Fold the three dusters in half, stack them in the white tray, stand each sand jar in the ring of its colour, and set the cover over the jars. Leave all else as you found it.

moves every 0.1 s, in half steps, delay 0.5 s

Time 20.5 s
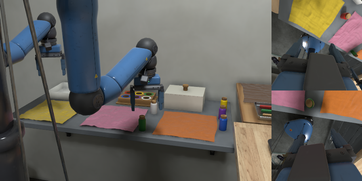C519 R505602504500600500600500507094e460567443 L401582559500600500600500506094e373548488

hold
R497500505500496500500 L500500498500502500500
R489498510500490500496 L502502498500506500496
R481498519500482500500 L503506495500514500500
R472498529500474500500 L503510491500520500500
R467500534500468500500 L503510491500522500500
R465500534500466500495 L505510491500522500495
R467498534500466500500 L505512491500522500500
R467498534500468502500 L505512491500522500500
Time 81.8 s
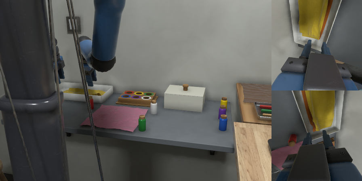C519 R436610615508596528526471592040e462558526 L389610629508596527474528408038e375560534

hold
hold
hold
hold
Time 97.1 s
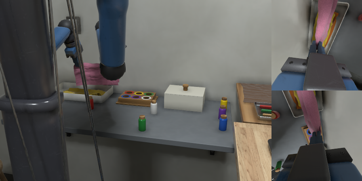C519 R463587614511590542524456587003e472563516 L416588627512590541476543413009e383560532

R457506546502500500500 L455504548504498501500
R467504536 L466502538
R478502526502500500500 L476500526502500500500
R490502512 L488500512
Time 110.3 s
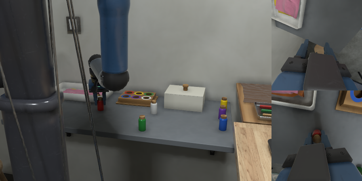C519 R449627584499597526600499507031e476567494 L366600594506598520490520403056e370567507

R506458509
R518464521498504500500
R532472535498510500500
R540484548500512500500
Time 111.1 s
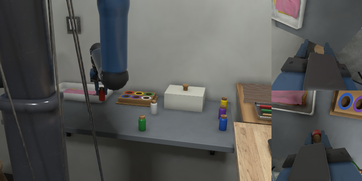C519 R452614588499597525600500505031e476567496 L366600594506598520490520403056e370567507

R548498557500514500500
R550498555500514500500
R550496557502514498500
R548496557502514498500
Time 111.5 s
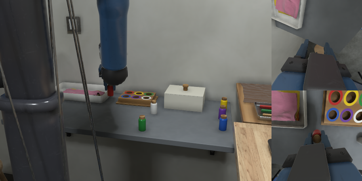C519 R463613600501597525600500495031e475565506 L366600594506598520490520403056e370567507

R546498555500514500500
R540502546500512500500
R533508537500510500500
R522514523
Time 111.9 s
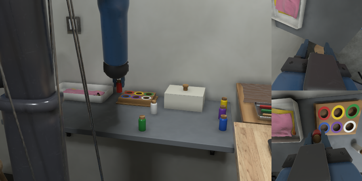C519 R473613612504597525599500484031e476562517 L366600594506598520490520403056e370567507

R510516513502502500500
R503516506
R500510502
R500504500
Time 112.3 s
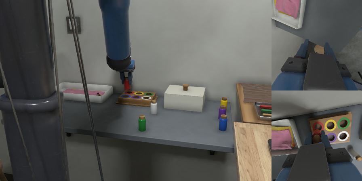C519 R483613624507597524597500475031e478558529 L367600594506598520490520403056e370567507

hold
hold
R500500500
R500504500
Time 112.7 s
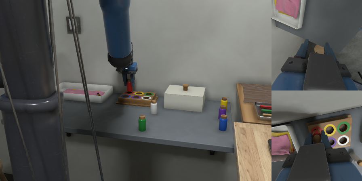C519 R485617627507597525596500473031e479556532 L367600594506598520490520403056e370567507

R498506498
R498508498
R500508500
R500508500
R500510500
R500510498
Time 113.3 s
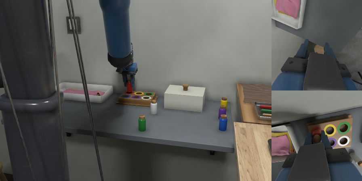C519 R485618627507597525596500473031e479556532 L367600594506598520490520403056e370567507

R500510500
R500510500
R500510500
R500510498
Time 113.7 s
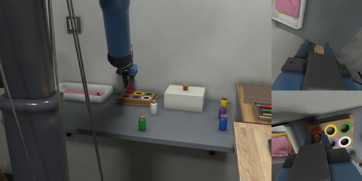C519 R485620627507597525596500473031e479556533 L366600594506598520490520403056e370567507

R500510498
R500510498
R500510500
R500514500
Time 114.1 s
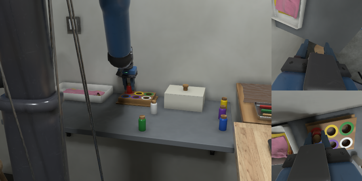C519 R485622627507597525596500473031e479556533 L366600594506598520490520403056e370567507

R500500500
hold
hold
hold
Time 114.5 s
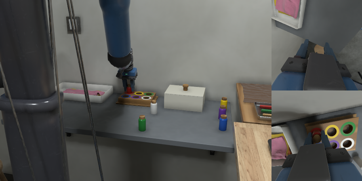C519 R485624627507597525596500473031e479555533 L366600594506598520490520403056e370567507

hold
hold
R500500500500500500514
hold
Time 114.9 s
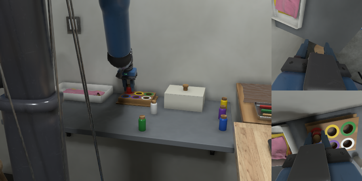C519 R485625627507597525596500473031e479555533 L366600594506598520490520403056e370567507

hold
hold
hold
R500498498
